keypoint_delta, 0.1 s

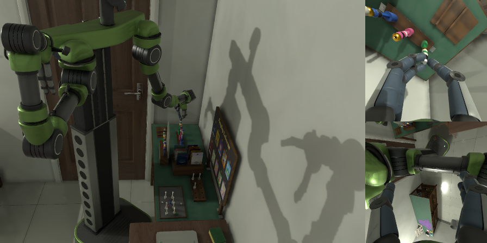R -393 463 908, 1 90 43, 8 42 -90, 126, tips 0 -75 146, 12 74 147, -12 74 147. L 105 1270 1919, 0 100 0, -65 0 76, 2, tips 0 11 146, 12 -9 147, -12 -7 146. Base. Camera 2165, 5 56 82, 100 -9 0

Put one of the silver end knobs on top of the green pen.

R500500500 L501501500508500501493500502t500496498i500504498m500503499 B500500500
